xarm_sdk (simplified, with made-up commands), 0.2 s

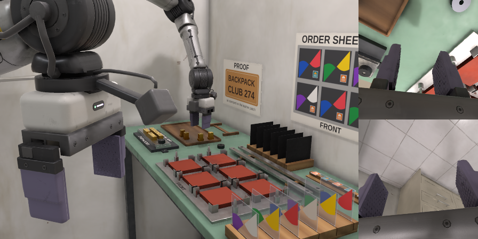R 410 -485 1169, 0 0 -100, 0 -100 0, 94. L 256 448 979, -1 -1 -100, 91 -41 0, 46. Base. Camera 626 -766 1326, -34 91 -25, 94 35 -2
right.set_servo_cartesian([409.6, -485.1, 1169.3, 180.0, 0.0, 0.0])
right.set_gripper_position(850)
left.set_servo_cartesian([256.1, 447.8, 978.9, -179.7, 0.5, 65.9])
left.set_gripper_position(412)
base.move(0.0, 0.0, 0.0)

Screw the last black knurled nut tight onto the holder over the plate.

right.set_servo_cartesian([409.8, -485.3, 1169.5, 180.0, 0.0, 0.0])
left.set_servo_cartesian([284.8, 459.2, 960.9, -180.0, 0.0, 92.8])
